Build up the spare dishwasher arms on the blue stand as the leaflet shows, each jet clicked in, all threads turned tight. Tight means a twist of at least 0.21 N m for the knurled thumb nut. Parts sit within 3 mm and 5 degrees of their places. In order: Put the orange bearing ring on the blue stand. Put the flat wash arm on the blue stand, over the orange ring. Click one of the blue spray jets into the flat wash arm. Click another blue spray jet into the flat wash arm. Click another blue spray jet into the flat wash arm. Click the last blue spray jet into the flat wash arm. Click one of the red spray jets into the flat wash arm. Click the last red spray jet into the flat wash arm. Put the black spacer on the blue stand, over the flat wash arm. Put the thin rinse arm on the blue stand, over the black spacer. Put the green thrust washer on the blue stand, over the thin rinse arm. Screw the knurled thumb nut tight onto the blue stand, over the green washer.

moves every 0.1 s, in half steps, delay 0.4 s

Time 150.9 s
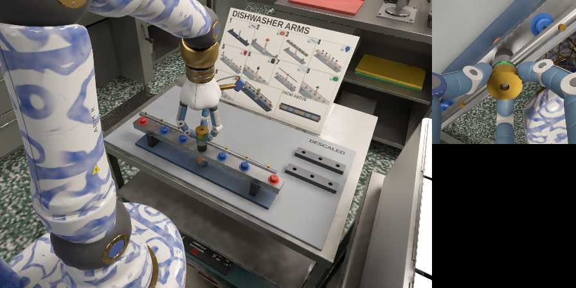C543 R495617385500600500480500402026t500479647i520512646m484511645e464518318

R500500500500386500500i504502500m493504501
R500498500500386500500m495502501
R500498500498386500500
R502500500498388500500
R502500500500388500500m499500500
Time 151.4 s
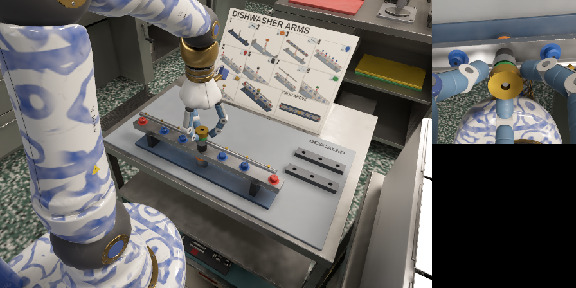C543 R495617385500600500553500415036t500474647i524514647m479513646e464518318

R500500500500386500500
R500500500498386500500
R500500500498386500500
R500500500498386500500
R500500498498388500500
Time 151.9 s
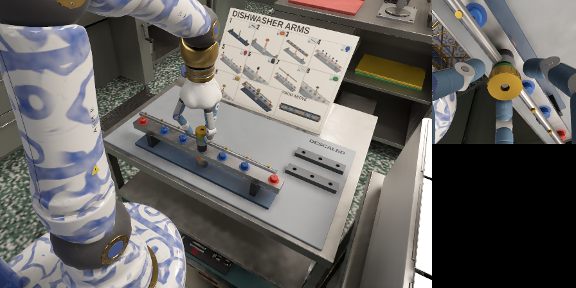C543 R495617385501600500600499505041t500471647i525515647m475514646e464518318

R500500500498388500500
R500498500498386500500
R500498500498386500500
R500500500498386500500
R500500500498386502500
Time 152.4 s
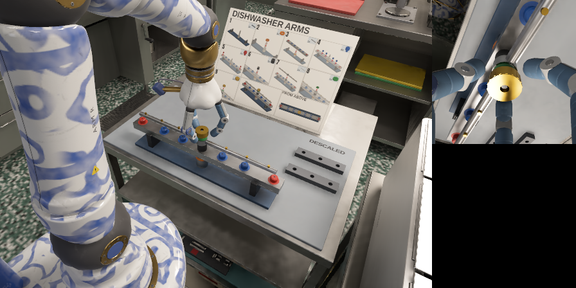C543 R495617385501600500544500590042t500471647i525515647m475514646e464518318

R500500500500388502500
R500500500500388500500
R500500500500386498500
R500500500498386500500
R500500500498386500500
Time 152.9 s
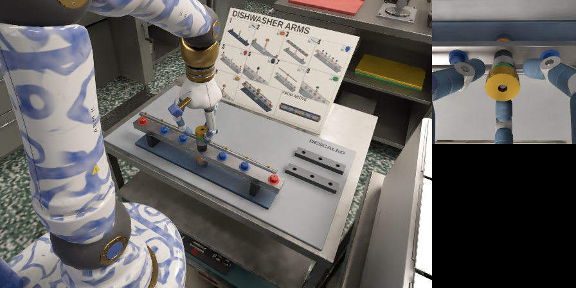C543 R495617385500600500442500581042t500471647i525515647m475514646e464518318

R500500500500386500500
R500498500500386500500
R500498500498394500500
R500500500498424500500
R500500500500460500500
